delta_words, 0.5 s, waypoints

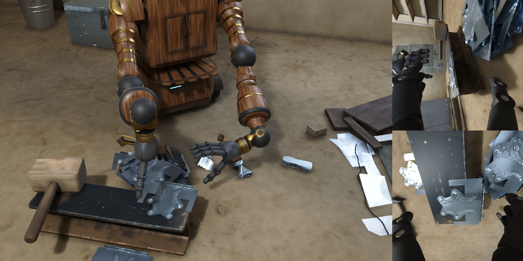R -159 782 880, 0 100 -4, 25 4 97, 126, tips 0 -93 133, 23 92 135, 0 92 135, -23 92 135. L 1 854 1010, -90 26 -35, 24 97 9, 126, tips 0 75 145, 23 -74 146, 0 -74 146, -23 -74 146. Camera 1004, -1 57 82, 100 2 0

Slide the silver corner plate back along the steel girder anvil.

R right 46 down 5 near 3 tipaway 2 cw 1t500500500i500500500m500501500r500500500 L left 1t500500500i500500500m500500500r500500500
